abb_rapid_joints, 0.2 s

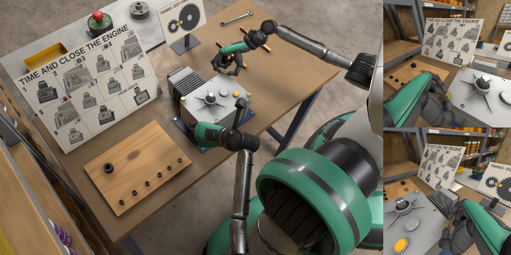R joints 32 28 -31 77 77 -63 -7, 515 -96 1000, -30 49 -82, 87 50 -1, 11, tips 17 28 106, 18 65 107, 7 44 74, -10 40 66, -21 39 59. L joints -7 25 -37 128 -23 -75 103, 391 90 999, 41 -40 -82, -71 -71 0, 11, tips 17 -28 107, 18 -65 108, 6 -43 74, -10 -40 66, -21 -39 60. Torso joints 436. Base. Camera 5 471 1926, 39 -32 -87, -63 -78 0
T_ROB_R: MoveAbsJ [32.1,28.2,-30.6,76.8,77.0,-63.4,-6.7], vmax, fine, tool0;
T_ROB_R: g_MoveTo 11.2;
T_ROB_R: Set_thumb [17.4,28.4,106.0];
T_ROB_R: Set_index [17.9,65.4,107.2];
T_ROB_R: Set_middle [6.5,43.8,74.2];
T_ROB_R: Set_ring [-10.3,40.0,66.0];
T_ROB_R: Set_little [-21.1,39.4,59.4];
T_ROB_L: MoveAbsJ [-7.3,25.4,-37.1,128.0,-23.5,-75.4,102.7], vmax, fine, tool0;
T_ROB_L: g_MoveTo 11.1;
T_ROB_L: Set_thumb [17.5,-28.1,106.7];
T_ROB_L: Set_index [17.6,-65.2,107.5];
T_ROB_L: Set_middle [6.4,-43.3,74.4];
T_ROB_L: Set_ring [-9.7,-40.1,66.0];
T_ROB_L: Set_little [-21.4,-39.2,59.6];
Set_torso [436.5];
Set_base [0.0,0.0,0.0];

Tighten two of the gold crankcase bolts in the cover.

T_ROB_R: MoveAbsJ [32.0,28.3,-30.5,77.1,77.0,-63.5,-6.5], vmax, fine, tool0;
T_ROB_R: g_MoveTo 11.5;
T_ROB_R: Set_thumb [17.4,28.4,107.0];
T_ROB_R: Set_index [17.3,65.7,107.3];
T_ROB_R: Set_middle [6.5,43.9,74.7];
T_ROB_R: Set_ring [-10.4,40.1,65.9];
T_ROB_R: Set_little [-21.1,39.6,58.9];
T_ROB_L: MoveAbsJ [-7.2,25.4,-37.1,128.2,-23.4,-75.6,102.6], vmax, fine, tool0;
T_ROB_L: g_MoveTo 11.0;
T_ROB_L: Set_thumb [17.4,-28.2,106.7];
T_ROB_L: Set_index [17.6,-66.2,107.5];
T_ROB_L: Set_middle [6.4,-43.8,74.4];
T_ROB_L: Set_ring [-9.7,-40.1,66.4];
T_ROB_L: Set_little [-21.8,-39.2,59.7];
